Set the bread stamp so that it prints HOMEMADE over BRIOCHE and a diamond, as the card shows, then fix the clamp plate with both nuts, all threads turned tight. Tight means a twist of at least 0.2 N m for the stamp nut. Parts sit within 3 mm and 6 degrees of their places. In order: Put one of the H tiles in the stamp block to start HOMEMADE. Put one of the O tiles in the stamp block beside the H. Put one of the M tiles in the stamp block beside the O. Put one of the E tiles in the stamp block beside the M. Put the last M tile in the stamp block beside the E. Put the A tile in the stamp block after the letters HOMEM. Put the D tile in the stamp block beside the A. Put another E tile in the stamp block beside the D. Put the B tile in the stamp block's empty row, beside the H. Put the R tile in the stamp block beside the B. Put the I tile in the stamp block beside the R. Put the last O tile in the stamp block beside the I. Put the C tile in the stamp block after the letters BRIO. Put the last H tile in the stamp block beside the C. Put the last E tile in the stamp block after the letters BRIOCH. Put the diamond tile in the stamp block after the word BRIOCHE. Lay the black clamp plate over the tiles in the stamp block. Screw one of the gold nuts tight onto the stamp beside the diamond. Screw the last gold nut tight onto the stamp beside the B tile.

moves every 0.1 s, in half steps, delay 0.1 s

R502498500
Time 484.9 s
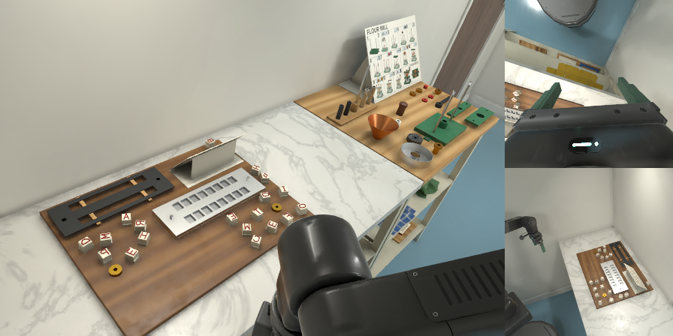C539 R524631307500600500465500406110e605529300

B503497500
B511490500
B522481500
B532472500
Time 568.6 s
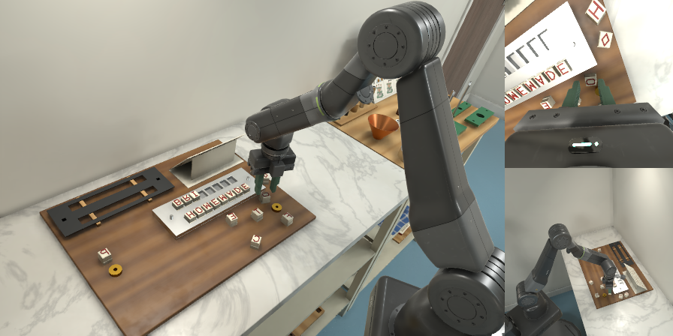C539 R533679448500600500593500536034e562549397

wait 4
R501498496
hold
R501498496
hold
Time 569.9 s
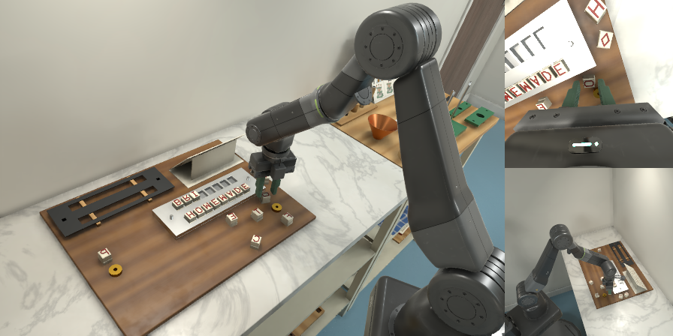C539 R533682448500600500593500537034e561550398

R500514498
hold
hold
hold
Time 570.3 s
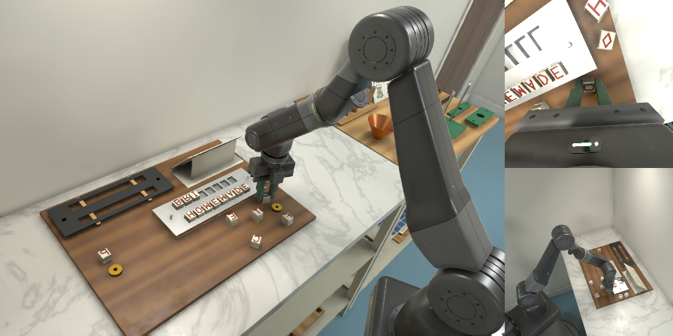C539 R533685448500600500593500537021e560552399

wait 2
R502490498
R500480498
R494462497500506500500
R483450495500516500500
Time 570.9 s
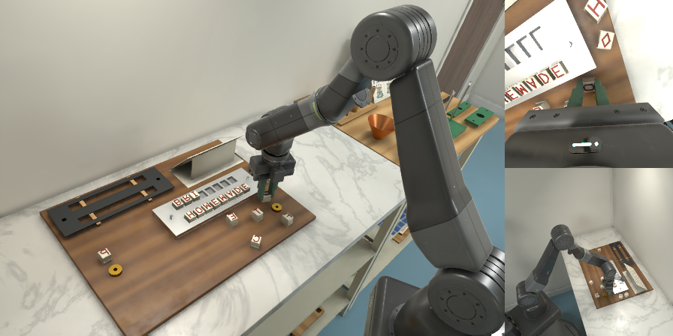C539 R533683448500600500593500537021e561551399

R457454492500536500500
R432470492500556500500
R414486490498570500500
R406496489500576500500
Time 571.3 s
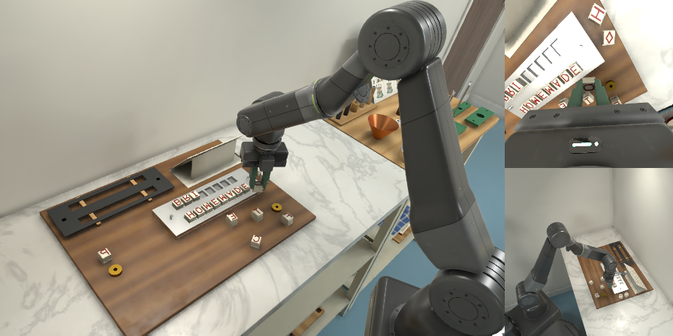C539 R524674447500600500599500512021e560549394

R405500487500580500500
R405502487500580500500
R411506488500574500500
R423510490502564502500
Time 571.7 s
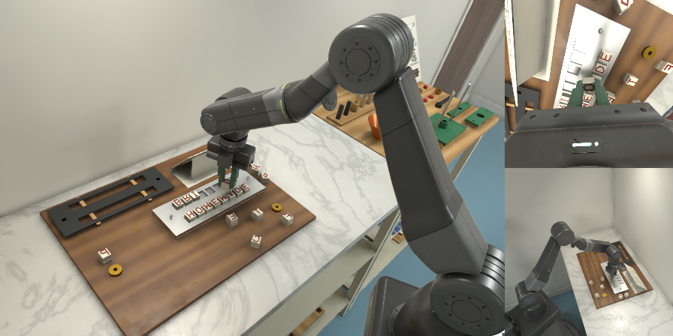C539 R503674445501600500589499455021e550555392

R448508493502546502500
R472502495500526502500
hold
R500500500500502500500
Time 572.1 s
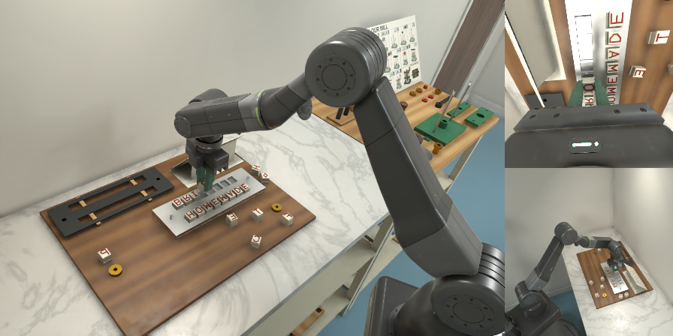C539 R491676444500600500568500427021e543561392

hold
R500498498
R500498498
R500506498500498500500
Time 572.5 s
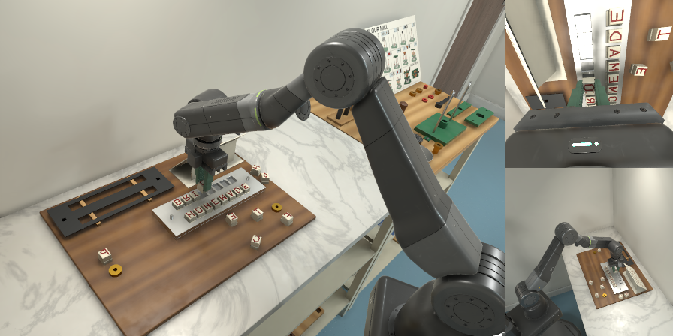C539 R491676444500600500568500426021e543561392

R502516500500496500500
R502522500
R502522498
R500520498
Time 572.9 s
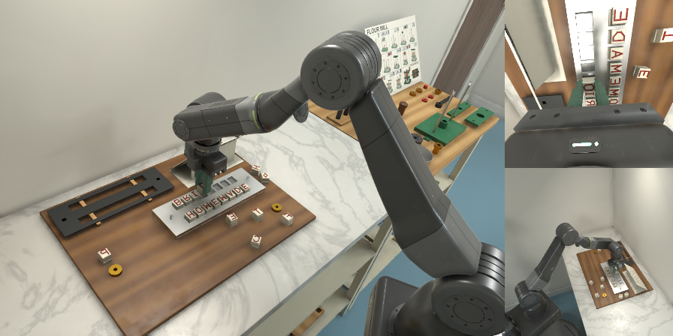C539 R491679444500600500569500428021e542563393

R500516498
hold
hold
hold
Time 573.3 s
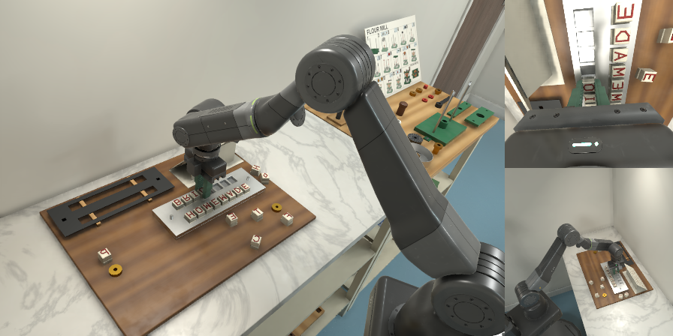C539 R491683444500600500569500427021e540565394

R500500498500500500513
hold
hold
hold
R502494498
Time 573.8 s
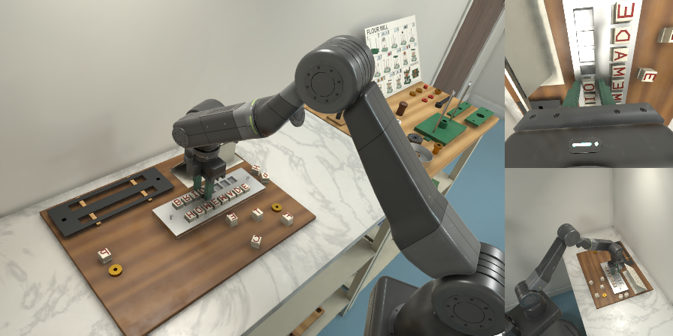C539 R491683444500600500569500427034e540565394

R502488498
R505476495500502500500
R510462490500508500500
R527460472502522500500
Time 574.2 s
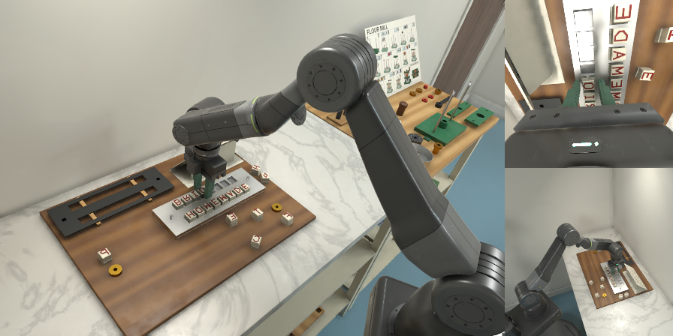C539 R491681444500600500568499427034e541563393

R550472450502540500500
R568484431500556500500
R577492423500566500500
R582498417500568500500
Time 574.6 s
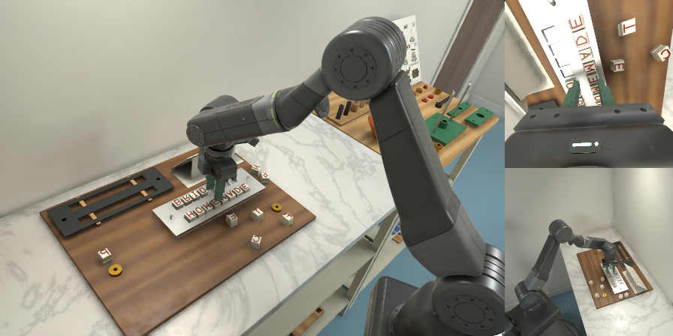C539 R500675434500600500546500411034e548553386

R585504416500568500500
R582510419500568500500
R575518426498562500500
R557518443498548500500
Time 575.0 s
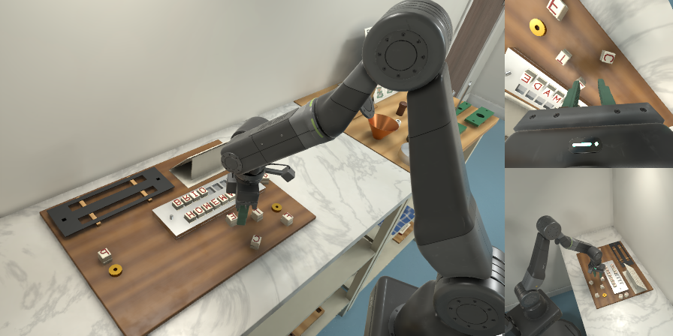C539 R518676417500600501496501400034e557543377

R535514466500530500500
R517506483500514500500
R507502493
hold
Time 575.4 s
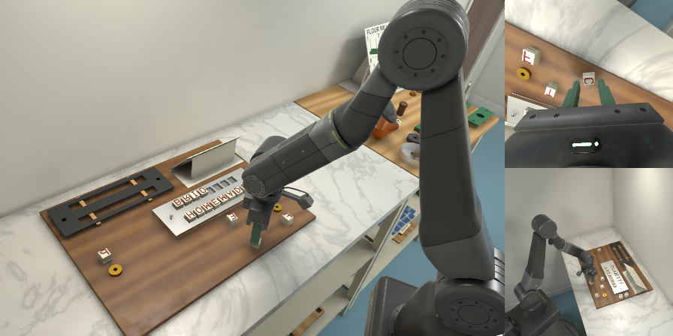C539 R526679408500600501472500404034e559541374

hold
hold
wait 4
R502510500500502500500
R502520500500504500500
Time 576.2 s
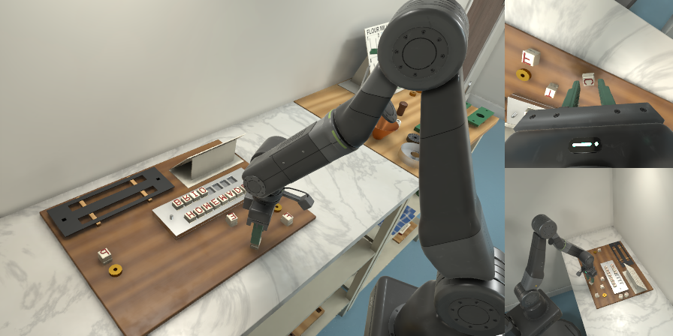C539 R526679408500600500472500404034e559541374

R502526500
R502524498500502500466
R502514498
R502504498500500500500
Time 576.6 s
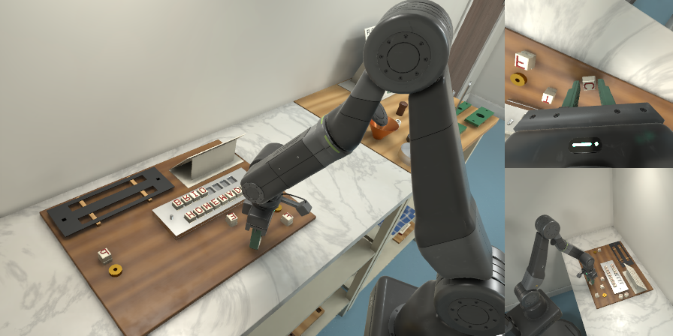C539 R526684408500600500470500405034e555544376

hold
hold
hold
R500498500
R497492504500506500500
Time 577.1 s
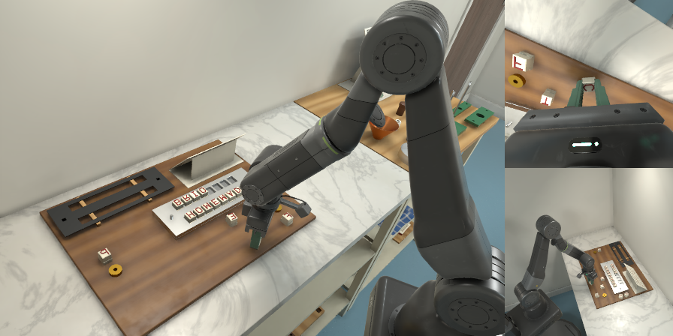C539 R526685408500600500470500405021e555544376

R492482511500518500500
R481462527500542500500
R468448541500564500500
R460454554500580500500
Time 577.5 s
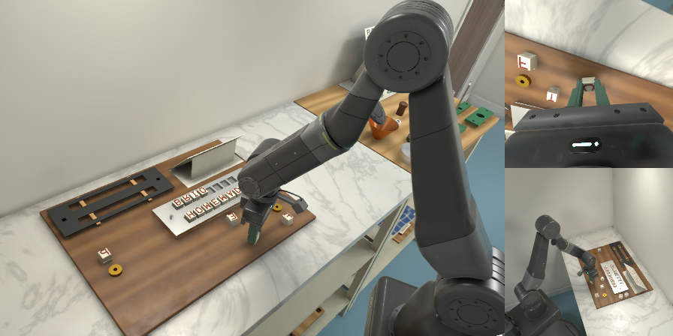C539 R524681411500600500455500411021e557543376

R455470559500590500500
R454486561500592500500
R454496561502592500500
R454500561502592500500
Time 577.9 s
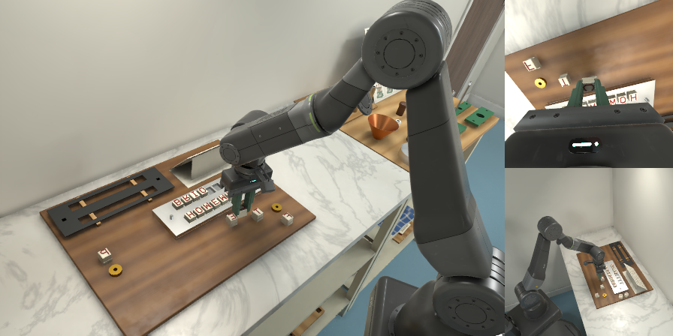C539 R515674424500600499410500456021e556545381

R454500561502594500500
R455500559500594500500
R455502559500592500500
R457506555502586500500
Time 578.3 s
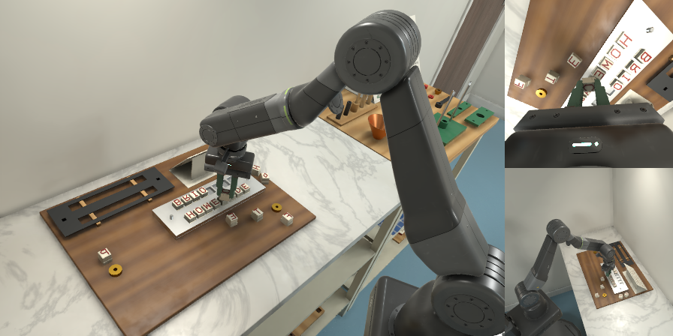C539 R504674437501600500403501524021e550552388

R463510548502574500500
R474508532502550502500
R487504516502528502500
R497500504502512500500
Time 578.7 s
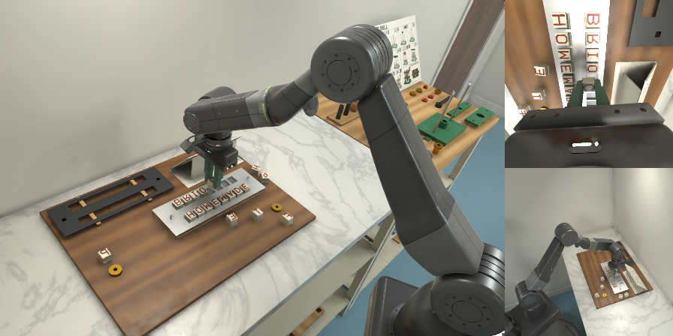C539 R496676448500600500428501570021e545560394

R500498500
R500498498500500500500
hold
R502500498
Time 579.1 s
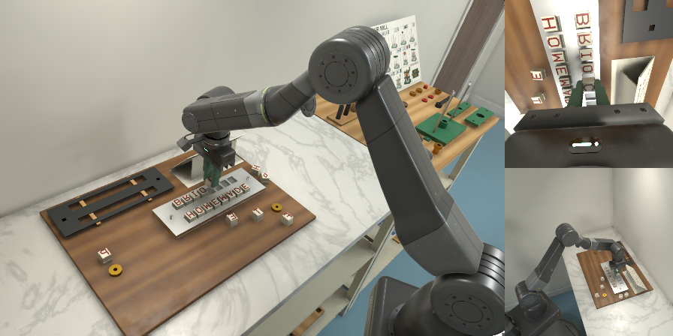C539 R496676448500600500432500574021e545561395

R502508498500498500500
R500516498500496500500
R500520498
R500520498
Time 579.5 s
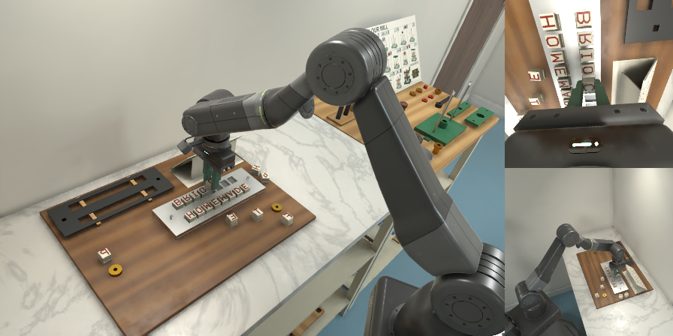C539 R496679448500600500431500573021e544562395

R500520498
R502516498
R502510498
hold
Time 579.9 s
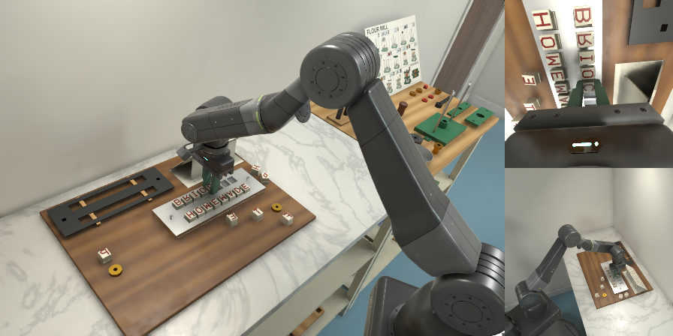C539 R495683448500600500431500572021e543564396

hold
R500498498
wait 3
R502498498500500500510
R502498498500500500509
hold
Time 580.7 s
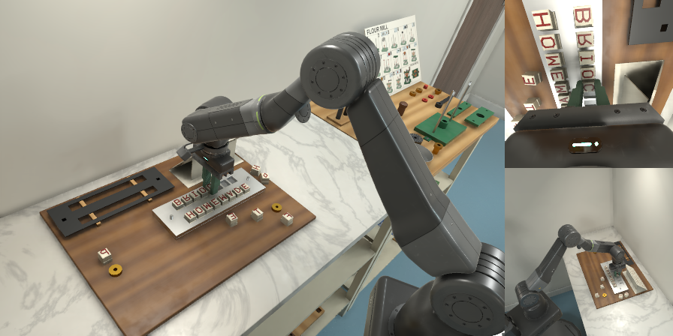C539 R496683448500600500431500573021e543564396

hold
hold
R500494498
R504486501
R511476508500496502500
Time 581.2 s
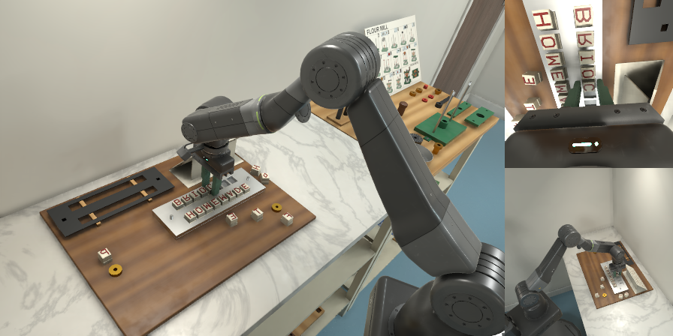C539 R496683448500600500431500573030e543564396

R529472522500490500500
R553478544500480500500
R576488565500470500500
R591496580500464500500
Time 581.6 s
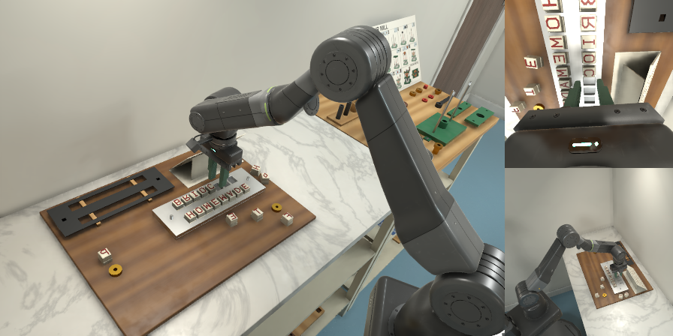C539 R502678453500600500426500567030e547561398

R595502582500464500500
R590506577500466500500
R574508562500472500500
R548506539502482500500
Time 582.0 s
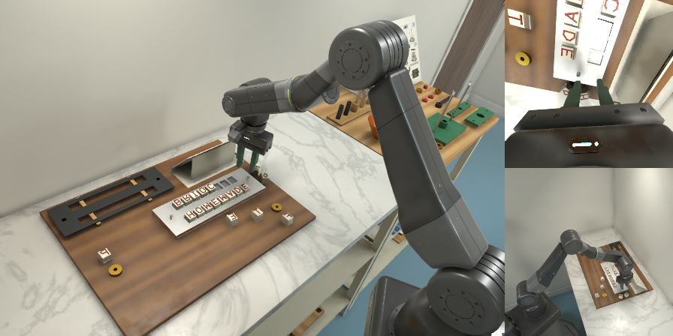C539 R521678471500600499411500545030e557561409

R523502518502492498500
R509498504
R502498498500498500500
hold
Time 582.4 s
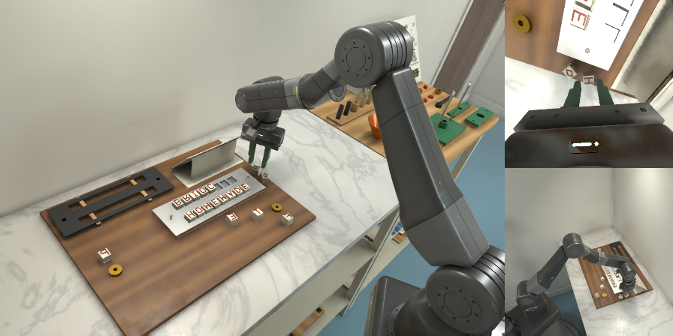C539 R528679477500600500407500537030e559562412

hold
R500508498
R500520498
R500526498
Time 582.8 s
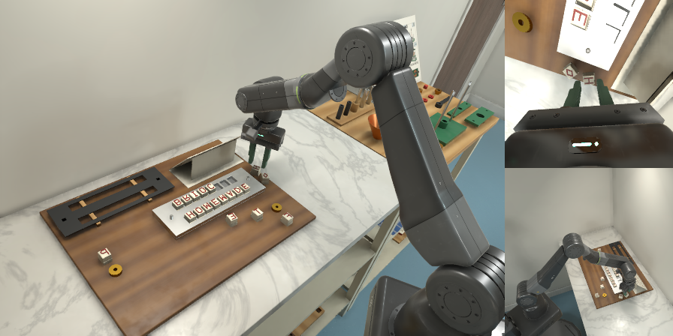C539 R528680477500600500407500537030e559563413

R501522496500500500470
R501512496
hold
hold
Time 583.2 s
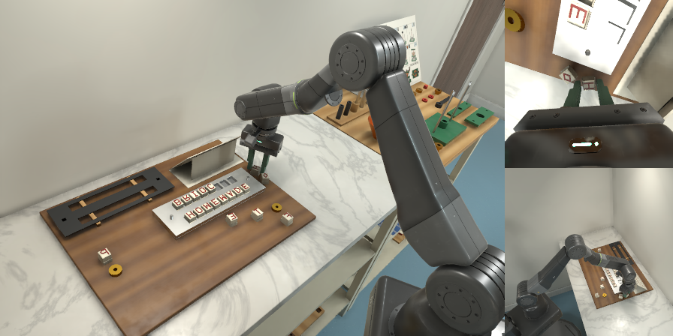C539 R527685476500600500407500537030e558565414

hold
hold
hold
R500490498
R500480498
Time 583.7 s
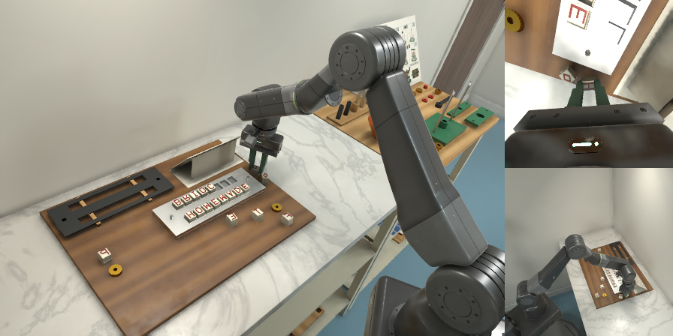C539 R527685476500600500407500537021e558565414

R495462493502504500500
R484448485502508500500
R464454465500518500500
R443470447500528500500
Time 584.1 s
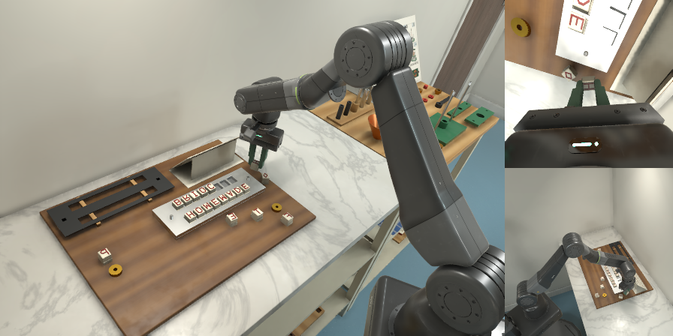C539 R526678475500600500408500539021e559561411

R429486434500534500500
R424498429500538500500
R427506432500536500500
R436508439500532500500
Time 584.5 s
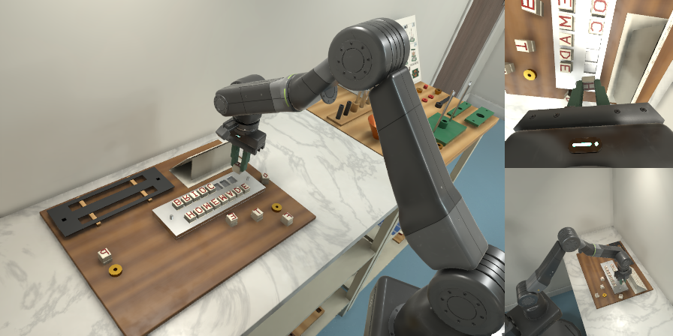C539 R511675463500600500420500560021e553559402

R457506458500522502500
R478504476500512502500
R492502490
hold
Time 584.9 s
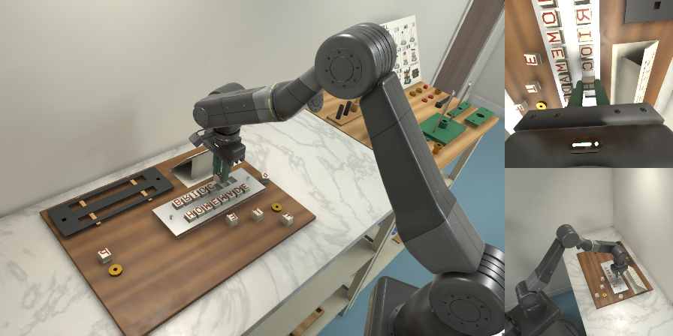C539 R501676453500600500432500573021e548560397

hold
R502498498500500500500
R502500498
R502508498
R500516498500498500500
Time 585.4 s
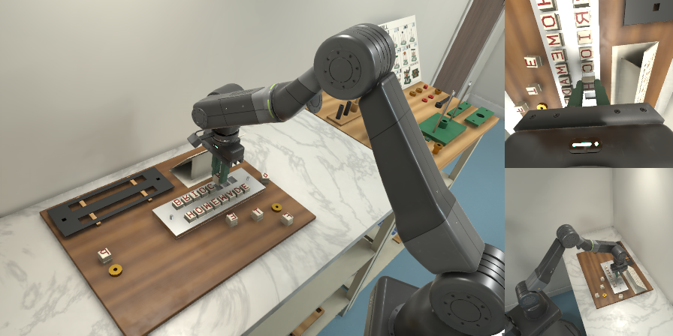C539 R501677453500600500432500574021e547560397

R500520498
R500520498
R503518496
R502514498
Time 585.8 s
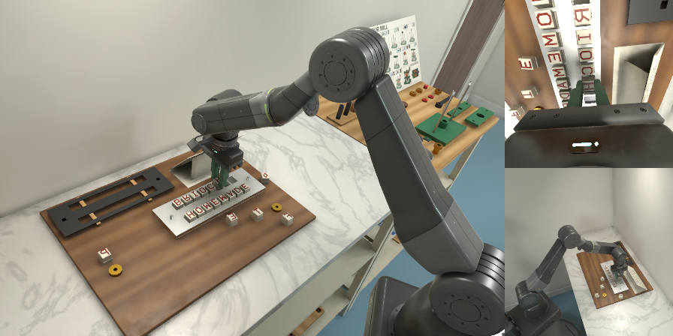C539 R501681453500600500432500573021e546563399

R500508498
R502502498
hold
hold
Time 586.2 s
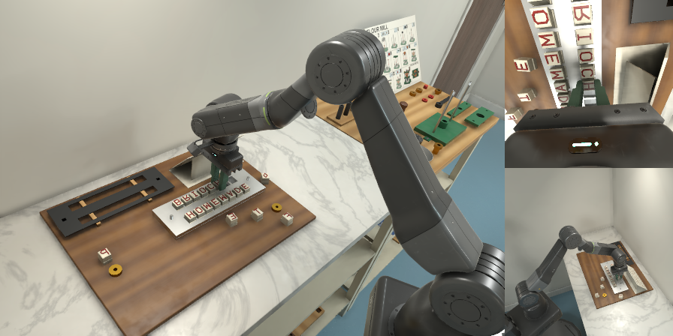C539 R501683453500600500432500573021e545564399

R502498498500500500513
hold
hold
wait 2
R500498498
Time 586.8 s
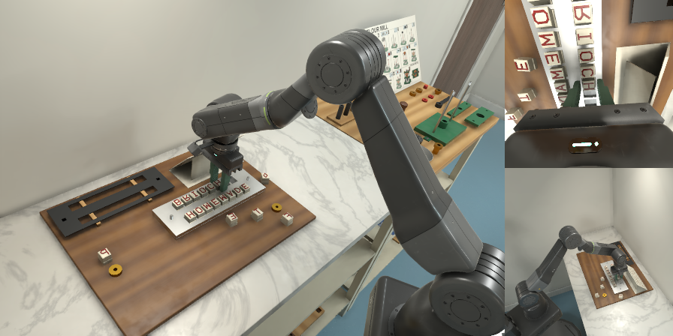C539 R501683453500600500432500573034e545563399

R500496498
R500490498
R503476492
R505462483500502500500
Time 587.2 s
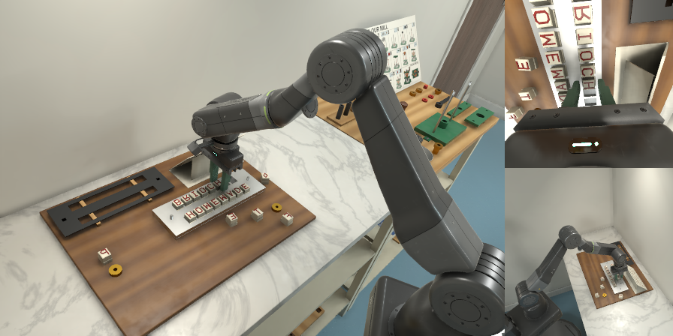C539 R501682453500600500432500573034e546563399

R516462458500506500500
R528476424500512500500
R539496399500516500500
R540512391500516500500
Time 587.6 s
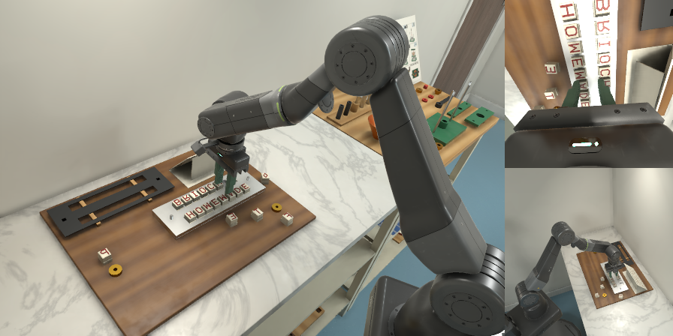C539 R505676441500600500436500577034e550555392

R535516411500512500500
R523512443500508498500
R511506474
R504502491
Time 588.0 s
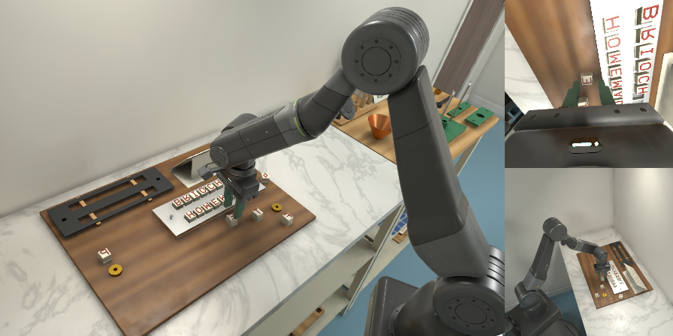C539 R511679425500600500443500582034e552549383

hold
hold
R500510500
R500520500500502502500
R500526500
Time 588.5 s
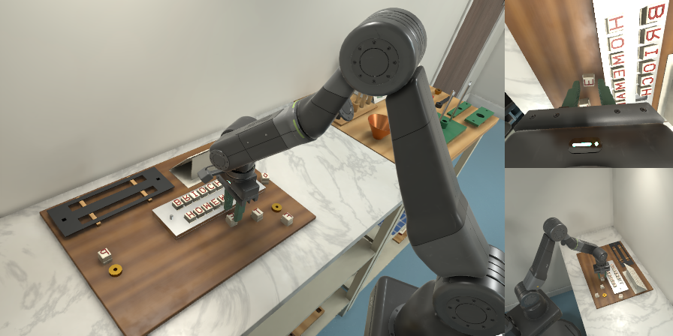C539 R511681425500600500443500582034e551549383

R502524498500500500466
R502516498
hold
hold
